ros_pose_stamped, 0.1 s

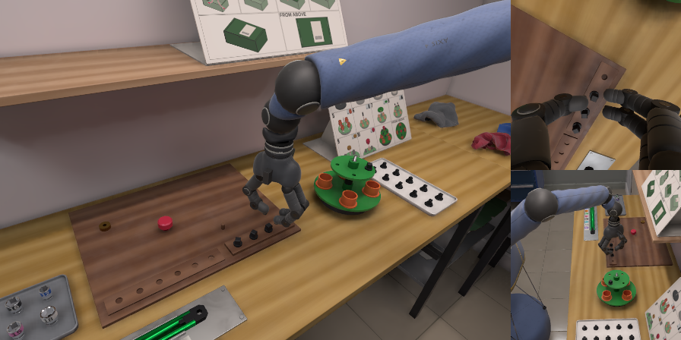R 733 -14 59, -2 -1 -100, -87 -49 2, 22, tips 0 -23 159, 15 21 160, -15 22 161. Base. Camera 262 327 574, 71 -43 -55, -48 -87 6
pose: {position: {x: 0.7327, y: -0.0143, z: 0.0589}, orientation: {x: 0.864, y: -0.503, z: -0.008, w: 0.008}}
gripper: {position: 0.0219}
thumb: {thumb_x: 0.0000, thumb_y: -0.0232, thumb_z: 0.1591}
index: {index_x: 0.0152, index_y: 0.0208, index_z: 0.1599}
middle: {middle_x: -0.0152, middle_y: 0.0217, middle_z: 0.1607}
base: {forward: 0.0000, left: 0.0000, turn_left: 0.000}

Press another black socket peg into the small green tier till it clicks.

pose: {position: {x: 0.7326, y: -0.0145, z: 0.0595}, orientation: {x: 0.864, y: -0.503, z: -0.008, w: 0.004}}
gripper: {position: 0.0214}
thumb: {thumb_x: 0.0000, thumb_y: -0.0231, thumb_z: 0.1591}
index: {index_x: 0.0152, index_y: 0.0204, index_z: 0.1601}
middle: {middle_x: -0.0152, middle_y: 0.0222, middle_z: 0.1608}
